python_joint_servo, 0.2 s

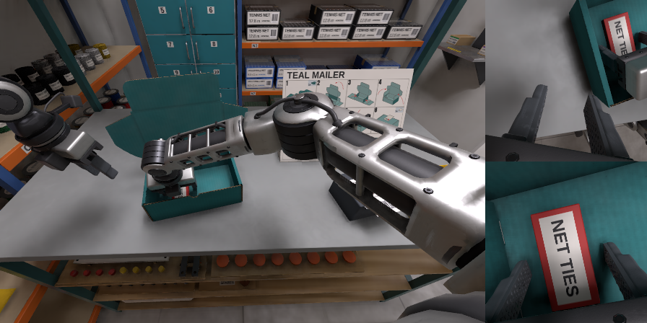R joints 81 -5 -109 66 68 -65 81, 513 69 22, 34 0 -94, -1 -100 0, 77. L joints 72 50 -68 97 82 -86 13, 496 213 161, 15 -19 -97, -52 -85 9, 40. Torso joints 471. Base. Head -15 45. Camera 119 -21 497, 68 -18 -71, -26 -97 0
right.servo_j([1.408, -0.080, -1.909, 1.145, 1.184, -1.129, 1.416])
right.gripper.move(0.077)
left.servo_j([1.261, 0.872, -1.184, 1.699, 1.428, -1.496, 0.234])
left.gripper.move(0.040)
torso.move(0.471)
base.move(0.000, 0.000, 0.000)
head.move(-0.260, 0.784)

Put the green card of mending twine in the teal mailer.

right.servo_j([1.458, -0.057, -1.872, 1.202, 1.208, -1.179, 1.417])
left.servo_j([1.261, 0.873, -1.184, 1.701, 1.428, -1.496, 0.235])
